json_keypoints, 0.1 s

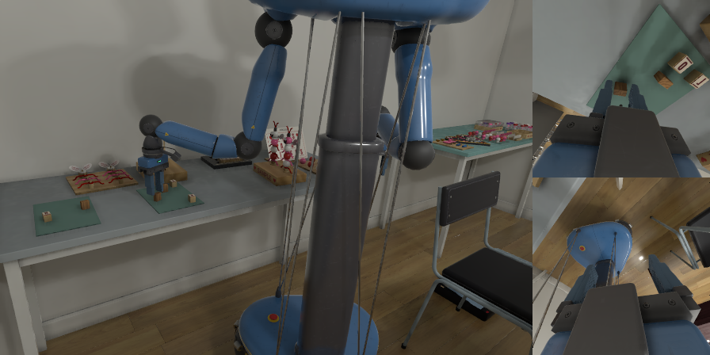R 219 -216 93, 0 0 -100, 0 -100 0, 94. L 98 595 43, 0 0 -100, 85 -52 0, 32. Base. Camera -1047 325 512, 94 -10 -34, -8 -100 6
{"right": {"points": [219.3, -215.8, 212.8, 219.5, -158.6, 92.9, 219.5, -272.6, 92.7]}, "left": {"points": [98.2, 595.1, 163.3, 120.6, 581.0, 43.4, 76.1, 608.2, 43.2]}, "base": [0.0, 0.0, 0.000]}

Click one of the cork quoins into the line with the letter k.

{"right": {"points": [219.3, -215.7, 212.8, 219.4, -158.5, 92.9, 219.4, -272.5, 92.7]}, "left": {"points": [98.2, 595.0, 151.6, 120.6, 581.2, 31.7, 76.2, 608.4, 31.5]}, "base": [0.1, -0.1, 0.000]}
